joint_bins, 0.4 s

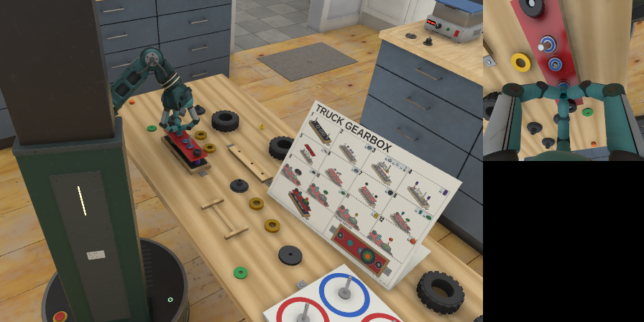R joints 71 -7 136 -27 -96 -146, 119 -271 73, 0 -1 -100, 44 90 -1, 13, tips 0 -14 136, 13 8 135, -13 8 136. Torso joints 677. Base. Camera -987 -190 836, 75 -20 -63, -21 -98 5

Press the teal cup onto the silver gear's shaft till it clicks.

128 128 128 128 128 128 30 128 113 138 146 139 144 109 139 145 128 128 128 128
